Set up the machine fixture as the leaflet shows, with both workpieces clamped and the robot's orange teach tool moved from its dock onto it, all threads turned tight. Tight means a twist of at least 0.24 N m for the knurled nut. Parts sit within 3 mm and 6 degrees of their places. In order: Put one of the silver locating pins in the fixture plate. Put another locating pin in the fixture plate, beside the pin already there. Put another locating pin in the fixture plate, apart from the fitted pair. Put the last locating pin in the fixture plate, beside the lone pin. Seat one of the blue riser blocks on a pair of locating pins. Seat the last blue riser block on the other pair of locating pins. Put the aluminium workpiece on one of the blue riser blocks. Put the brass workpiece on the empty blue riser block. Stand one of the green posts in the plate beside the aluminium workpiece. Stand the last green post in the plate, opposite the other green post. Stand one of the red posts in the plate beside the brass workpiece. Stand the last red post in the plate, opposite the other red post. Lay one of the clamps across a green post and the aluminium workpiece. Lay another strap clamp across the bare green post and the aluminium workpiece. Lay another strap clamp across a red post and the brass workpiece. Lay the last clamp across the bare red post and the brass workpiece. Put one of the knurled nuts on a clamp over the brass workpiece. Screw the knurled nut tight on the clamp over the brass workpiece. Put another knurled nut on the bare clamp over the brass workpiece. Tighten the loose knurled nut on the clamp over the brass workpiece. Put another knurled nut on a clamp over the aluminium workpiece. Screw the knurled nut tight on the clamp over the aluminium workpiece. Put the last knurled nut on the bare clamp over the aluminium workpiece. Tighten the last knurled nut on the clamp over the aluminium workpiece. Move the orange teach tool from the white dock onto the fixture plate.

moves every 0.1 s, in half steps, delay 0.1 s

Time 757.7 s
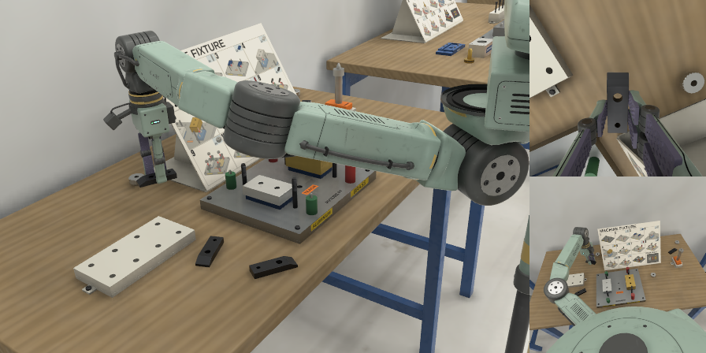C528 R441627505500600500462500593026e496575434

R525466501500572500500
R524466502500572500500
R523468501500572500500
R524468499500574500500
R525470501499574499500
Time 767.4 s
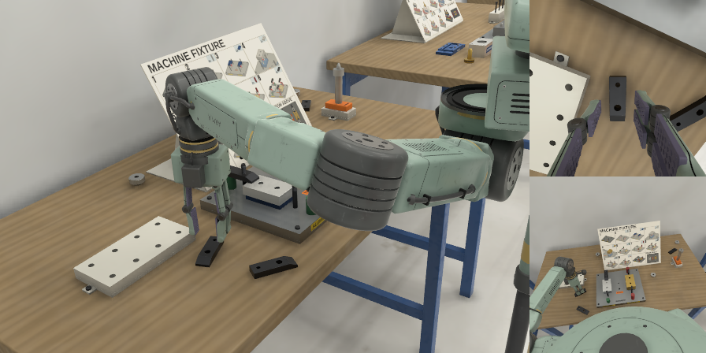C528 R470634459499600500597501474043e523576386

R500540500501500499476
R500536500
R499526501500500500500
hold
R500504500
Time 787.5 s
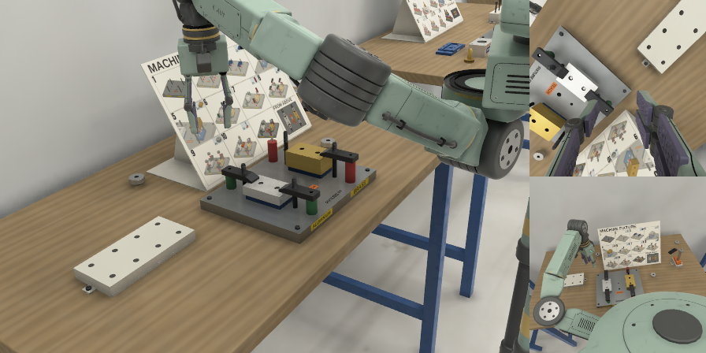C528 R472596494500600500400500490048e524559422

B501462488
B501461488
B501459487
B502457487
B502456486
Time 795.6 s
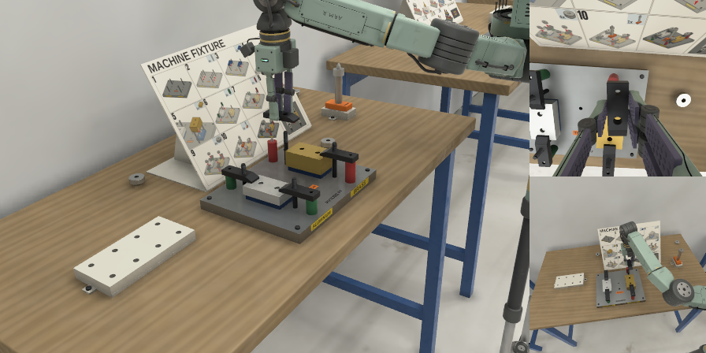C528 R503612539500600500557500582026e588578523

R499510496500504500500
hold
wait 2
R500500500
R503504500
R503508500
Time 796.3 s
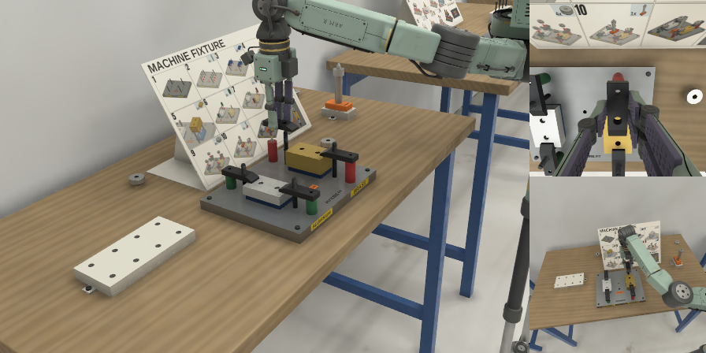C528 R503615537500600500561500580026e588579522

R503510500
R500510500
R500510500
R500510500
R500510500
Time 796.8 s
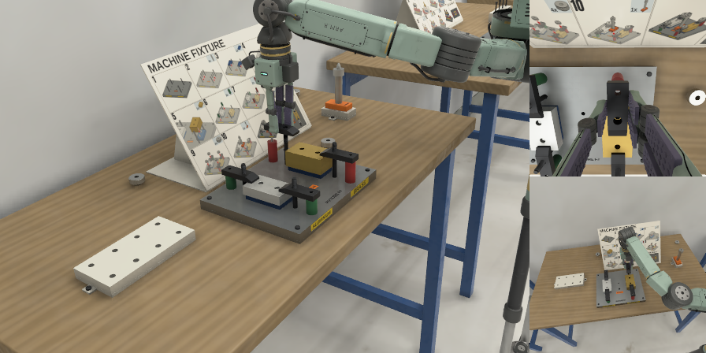C528 R503618537500600500561500580026e589581521

R500510500
R500510500
R501512499
R501512499
R500510500
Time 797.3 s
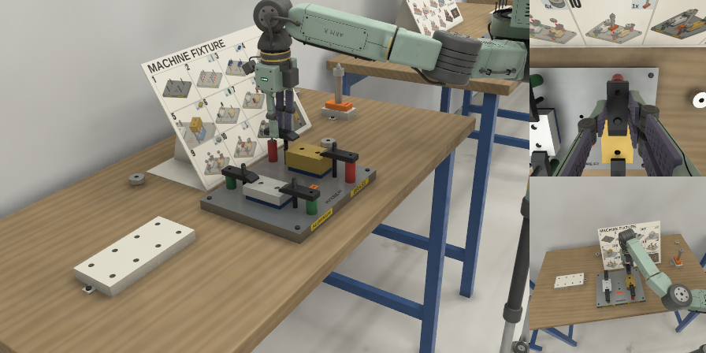C528 R503621537500600500561500580026e589583520

R500510500
R500510500
R500510500
R500510500
R500510500
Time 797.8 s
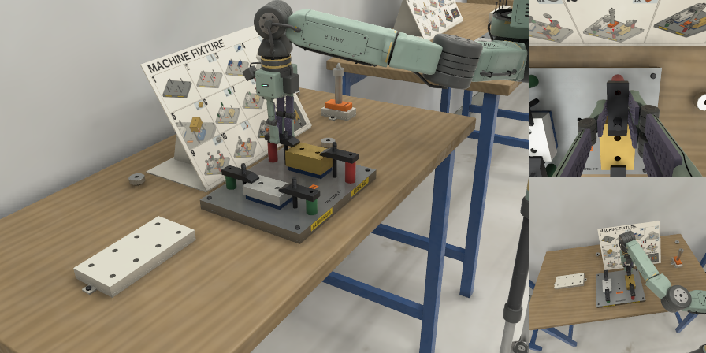C528 R503624537500600500561500580026e590584520

R500508500
hold
hold
R500500500
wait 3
R500500500500500500514
hold
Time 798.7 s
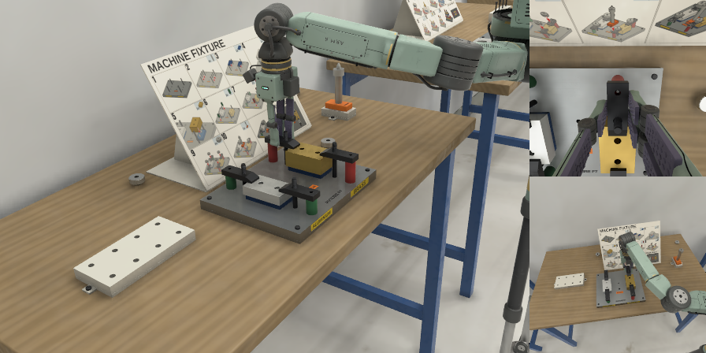C528 R503625536500600500561500580026e590584519

hold
hold
hold
hold
R500498500
R500490500
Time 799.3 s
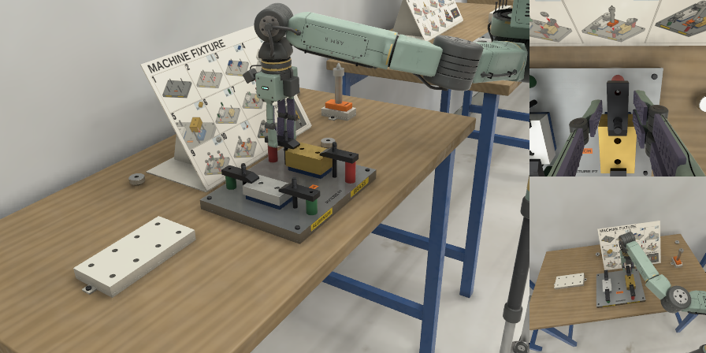C528 R503625536500600500561500580040e590584519

R500476503
R500456503
R501440513500498500515
R505434534
R506434561500500500500
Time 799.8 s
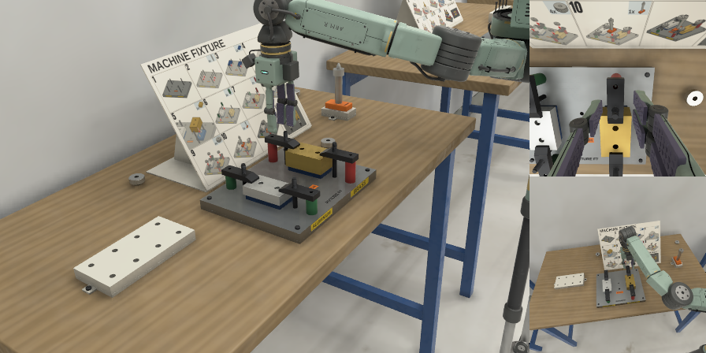C528 R504615538500600500560500580041e589580521

R508446586
R509458602
R512462611
R512462611
R512462613
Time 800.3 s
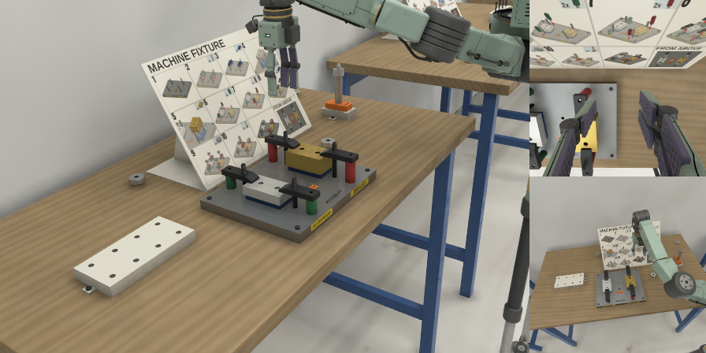C528 R506602562500600500560500580055e585573529

R512464611
R510464609
R512462611
R512462611
R512462613
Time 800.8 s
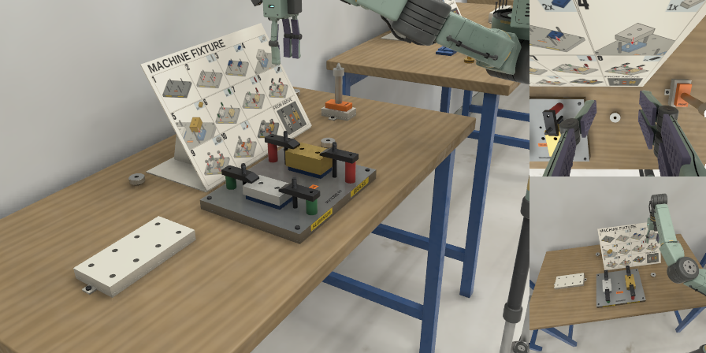C528 R509591594500600500560500580055e577565546

R510464609
R512464611
R510470606
R510486603
R509520594
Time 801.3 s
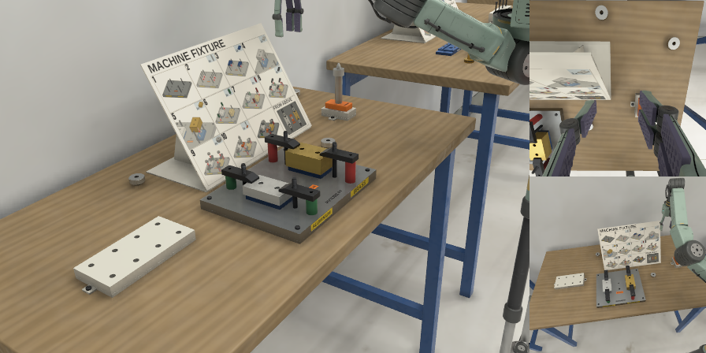C528 R512583620500600500560500580055e573560562

R508550586
R507574579
R508586575
R508592575
R508590572
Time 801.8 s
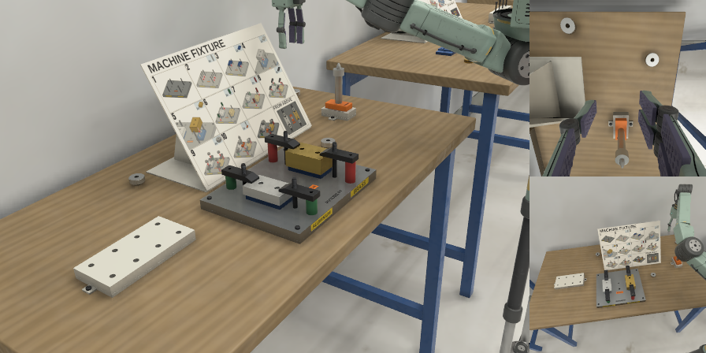C528 R514600641500600499560500580055e568566574

R505590572
R507588571
R507586568
R506576558
R505564545
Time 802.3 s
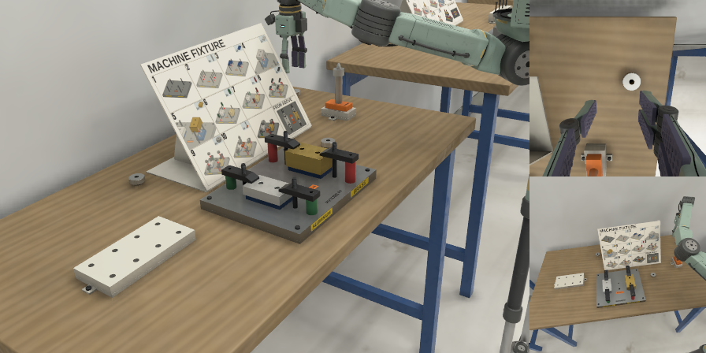C528 R516622660500600499560500580055e563576583

R502548528
R502532517
R503520509
R500508503
hold
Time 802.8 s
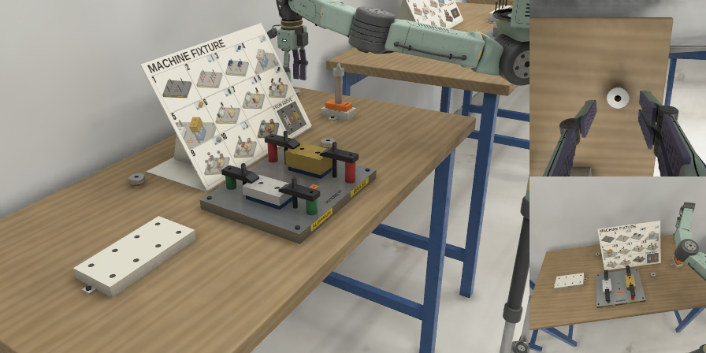C528 R517632665500600500560500580055e561582588

hold
R500510500
R500522500
R500536500
R500540500500500500476
R500538500
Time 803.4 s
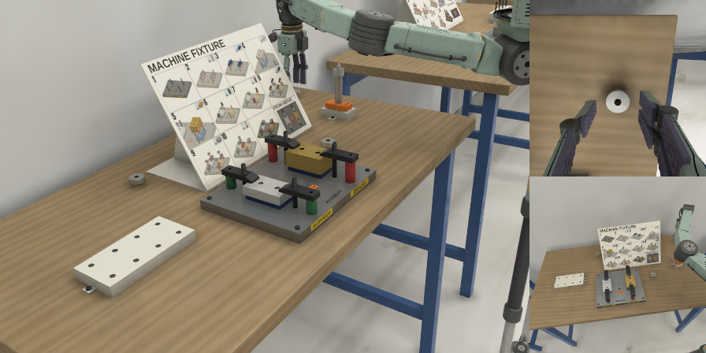C528 R517636666500600500560500580055e561584587

R500526500
hold
hold
R500500500
hold
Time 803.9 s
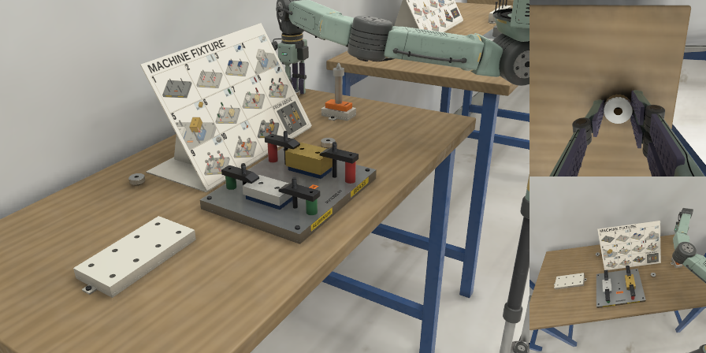C528 R517642665500600500560500580035e560586586

hold
R499492499
R500480497500498500500
R500460492500494500500
R503442483500490500500
R504424466500482500500
R507416449500472500500
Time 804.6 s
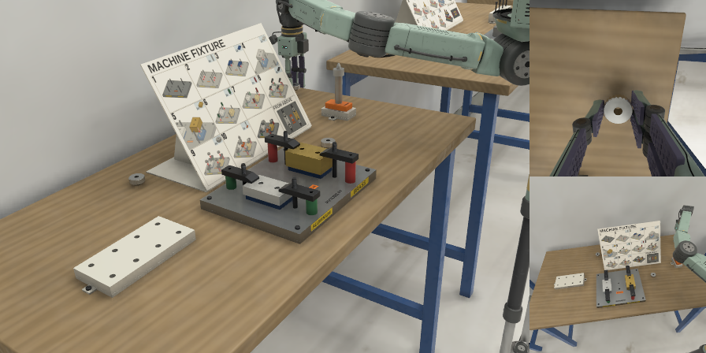C528 R517635664500600500557500582035e561583585

R506412436500464500500
R507410432500462500500
R507412432500462497500
R507412429499460499500
R506420425499456499500e525464454
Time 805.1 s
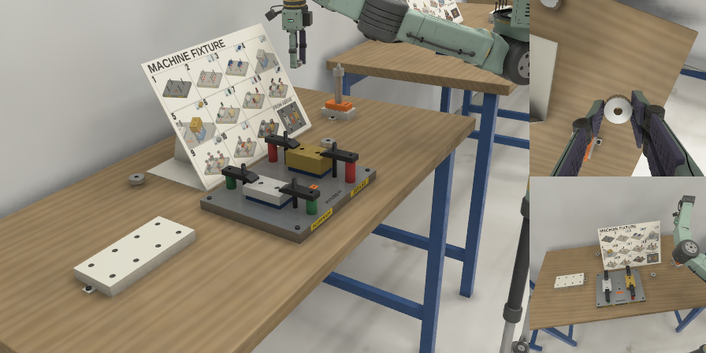C528 R519612648499600501530500595035e566570573

R508428415499452499500
R509454405500446497500
R509476394500440500500
R511496387500436500500
R511504387499436499500
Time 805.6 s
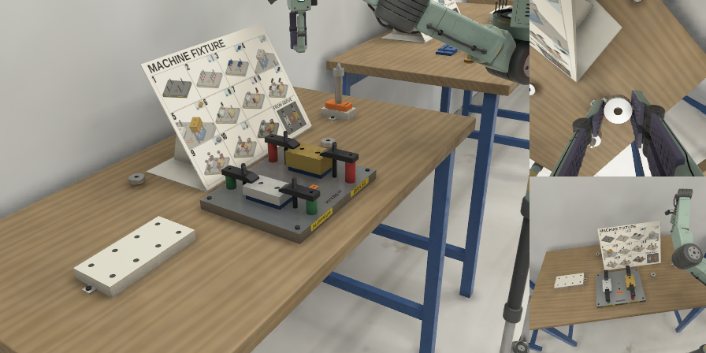C528 R521598626499600500485499599035e574562556

R511508390500436497500e540506420
R511512390500436497500e537522420
R511514387499436499500e537528423
R511514390499438499500e541524430
R511512390500438500500e545522435
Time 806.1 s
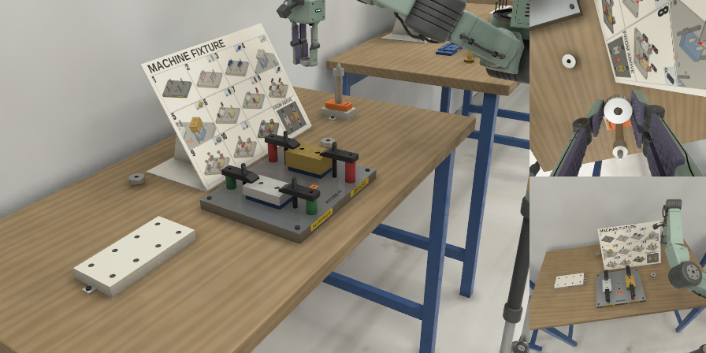C528 R524600596500600500433499574035e585565534

R510512391500438500500e551514440
R511512390499436499500e554508446
R511514390499436499500e556502452
R511514387499436499500e558500456
R511512390500438500500e557498462
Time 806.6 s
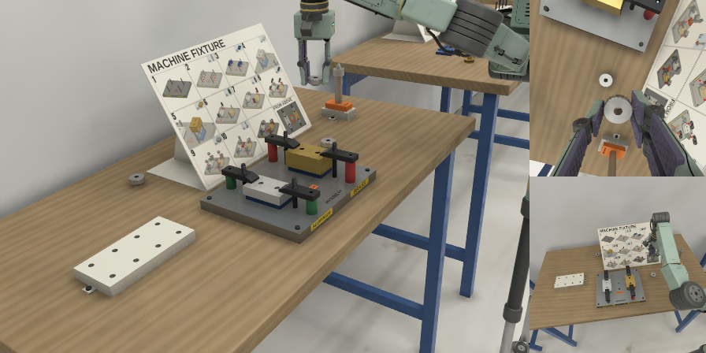C528 R526603567500600500403500526035e598568519

R512512389500436500500
R511512390500438500500
R511512390500438500500
R511514393499438499500
R511514396499440499500
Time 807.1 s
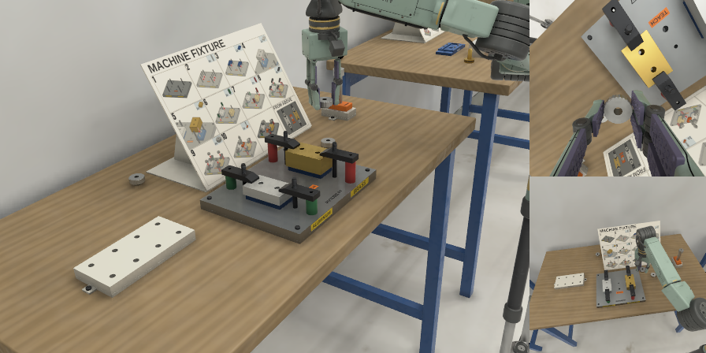C528 R529607539500600501405500470035e612568510

R508516407497448500500
R507524429499460501500
R505530453500472500500
R503526472500484500500
R500518486500492500500
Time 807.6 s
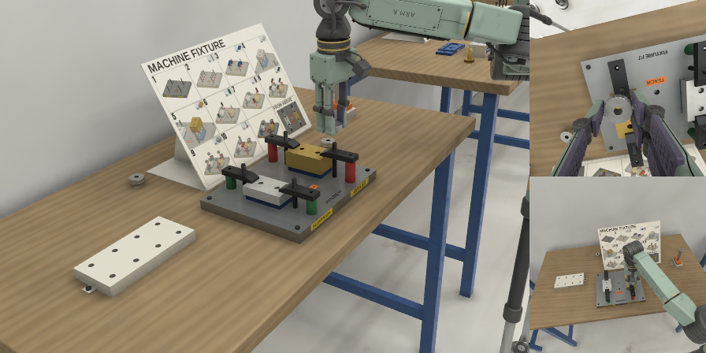C528 R531612517500600501426500433035e619570506

R500510497
hold
hold
hold
R500500500
R500502497
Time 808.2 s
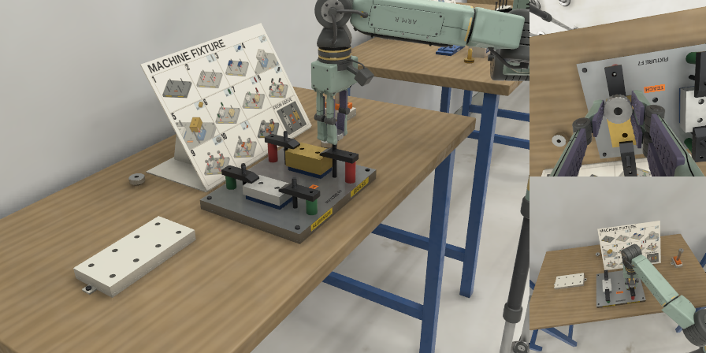C528 R531615516500600501428500430035e620571506

R500506497
R501510499
R500510500
R500510500
R500512500
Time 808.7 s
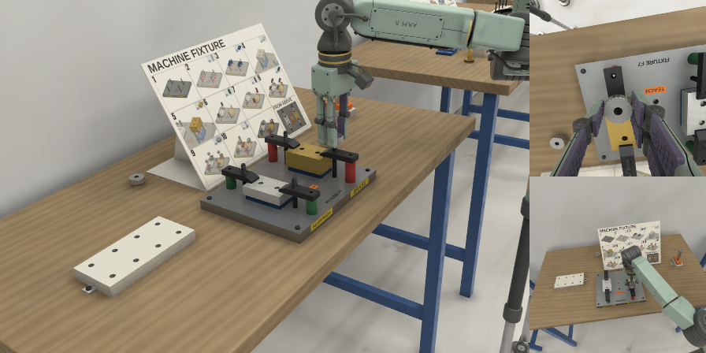C528 R531617515500600501428500430035e620571505

R500514500
R500512500
R500510500
R500508500
hold
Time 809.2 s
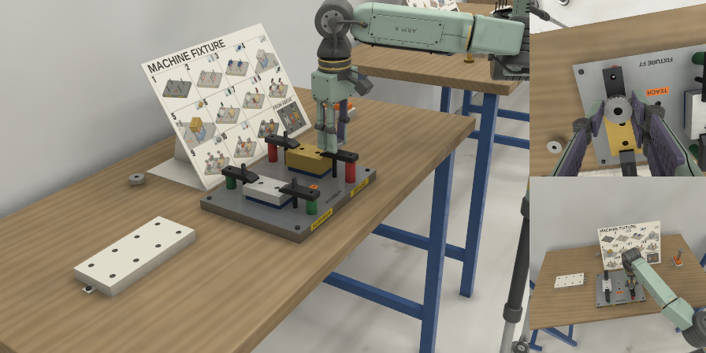C528 R531620516500600501428500430035e620573505

hold
R500502500499534501500
R500502500499572501500
R499502499500598500500
R499502499500608500500
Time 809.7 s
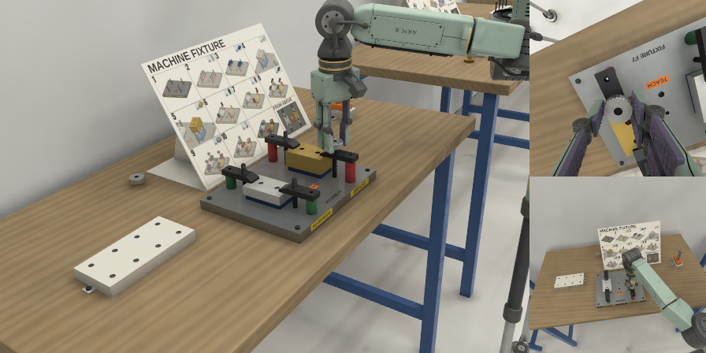C528 R531620515500600500410500457035e620574504

R500502500500614500500
R500502500499618501500e496528493
R500502500500618500500
R500502500500616500500e500500500
R500502500500616500500
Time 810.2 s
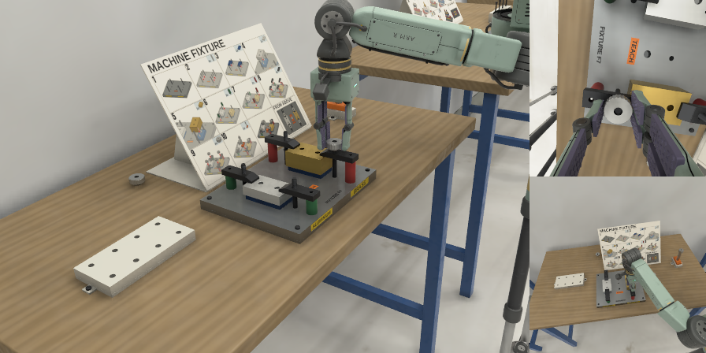C528 R531620515500600500417500555035e619580503

R500502500500616500500
R501502499499616499500e499506499
R501502499499618499500e503488503
R503502500500616500500
R503502500500614500500
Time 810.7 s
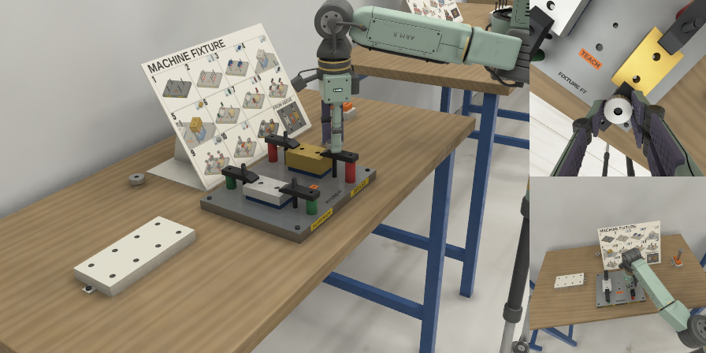C528 R531620515500600500506500600035e619579503

R501502499499616499500e499506499
R501502499499614499500e503488503
R501502499499618499500
R501502499499616499500
R501502499499618499500e499508499
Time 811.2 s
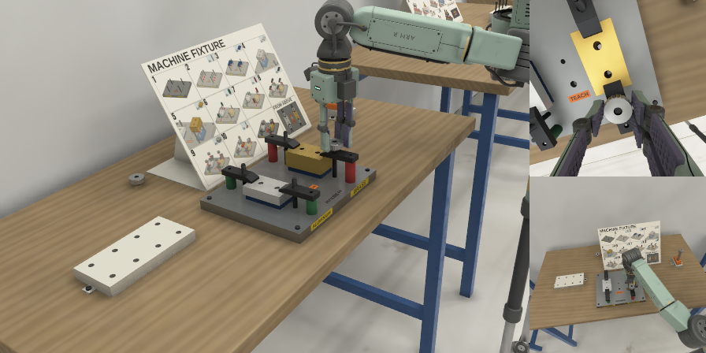C528 R531620516500600500593500537035e619580503

R501502499500618500500e504490502
R501502499500618500500
R501502499499616499500
R501502499499616499500e496508498
R501502499499612499500e504490502
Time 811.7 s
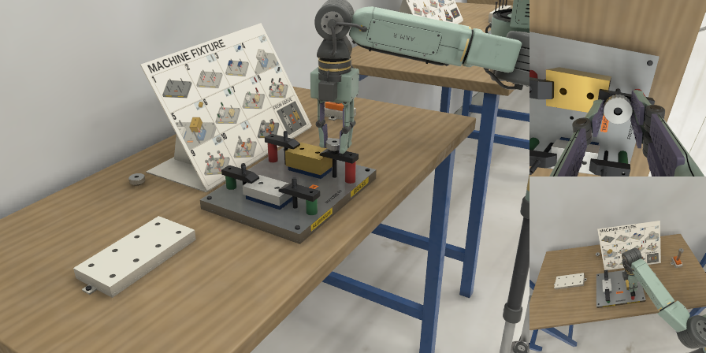C528 R531620516500600500585500447035e619580503

R501502499500606500500
R500502497500588500500
R500502497499554499500
R500500497499520499500
hold
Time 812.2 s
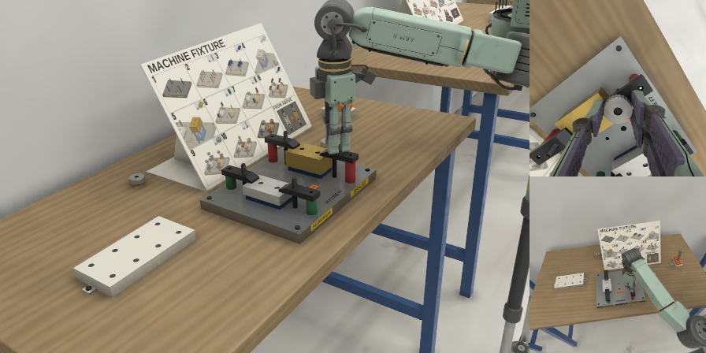C528 R531620516500600500528500404035e618580503

hold
R500500500500500500500
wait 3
R500500500500500500510
R500500500500500500507
hold
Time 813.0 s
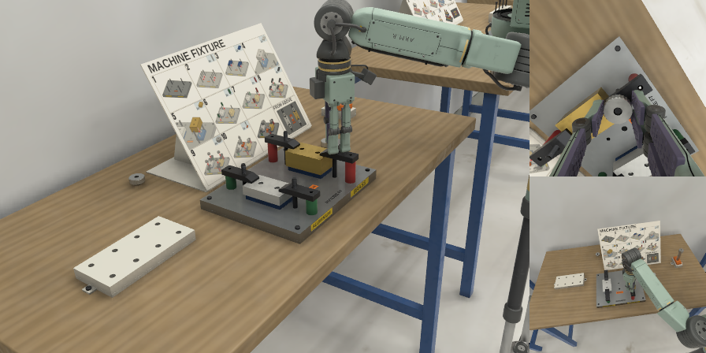C528 R531620516500600500527500404041e618580503

R500500500
R500500500500496500500
R500500500500470500500
R500500497499438501500
R500500497499410501500
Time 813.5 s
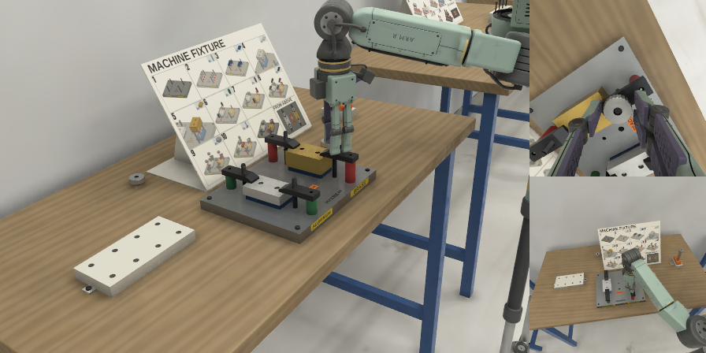C528 R531621515500600500546500411042e619580503

R500500500500392500500
R500500500500386500500
R500500500500386500500
R500500500501384501500
R500500500501384501500
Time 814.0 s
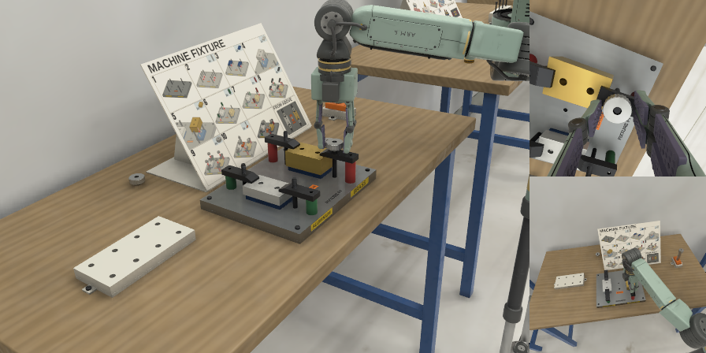C528 R531621515500600500598500481042e619576504

R500500500500384500500
R500500500500384500500
R500500500500386500500e501496501
R501500499500384500500
R500500500500382500500e500500500
